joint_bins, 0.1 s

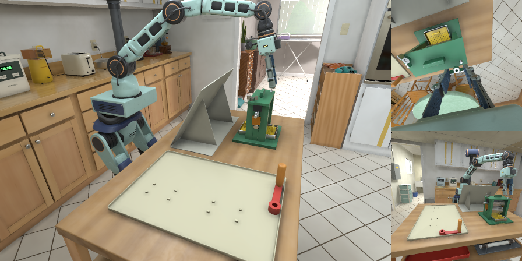R joints -12 47 3 50 -6 69 15, 723 142 239, 25 -1 -97, 1 100 -1, 41. Torso joints 382. Base. Camera 824 -870 487, -38 81 -44, 91 41 -3

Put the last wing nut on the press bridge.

127 128 128 128 128 128 129 59 128 128 128 128
